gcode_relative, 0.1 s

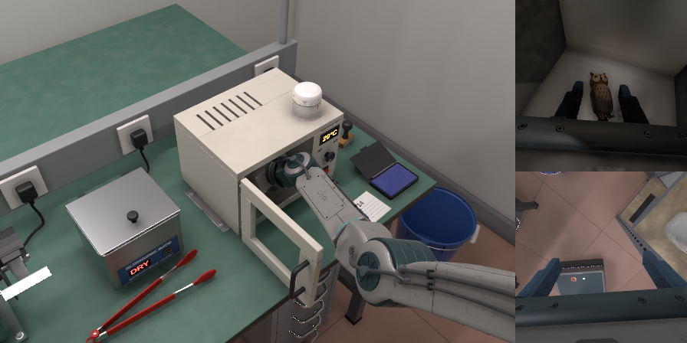R 726 -239 979, 0 0 -100, 0 -100 0, 110. L 718 705 798, 45 73 -51, 86 -52 2, 47. Camera -107 588 1652, 69 6 -72, 10 -100 1

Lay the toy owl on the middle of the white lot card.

T2 G91 G1 X0.0 Y0.0 Z0.0 A0.0 B0.0 C0.0 S7.1
